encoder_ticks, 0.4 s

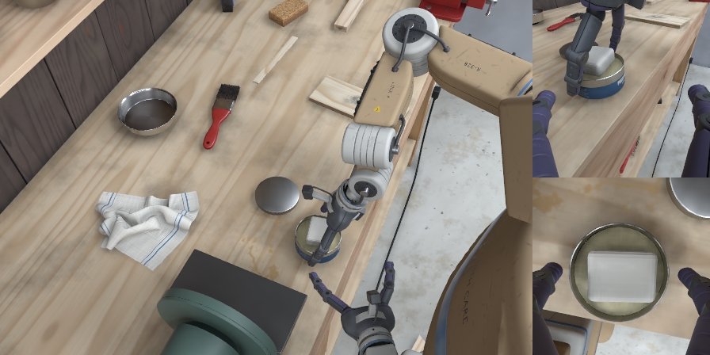R joints 92 25 -113 120 -67 -30 -98, 370 -177 43, 33 6 -94, 19 -98 0, 115, tips 0 -66 146, 0 65 147. L joints -10 9 -51 111 -5 -23 88, 274 -104 68, 52 -81 -26, -84 -54 0, 126, tips 0 74 146, 0 -74 147. Torso joints 586. Camera 189 398 1019, 28 -54 -79, -90 -43 -3
3094,2331,757,3419,1289,1707,931,115,0,-66,146,0,65,147,1934,2148,1462,3310,1996,1788,3046,126,0,74,146,0,-74,147,586

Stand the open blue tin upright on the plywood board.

3084,2331,754,3412,1297,1698,922,107,0,-59,146,0,60,147,1934,2148,1463,3310,1996,1788,3046,126,0,74,146,0,-74,147,586
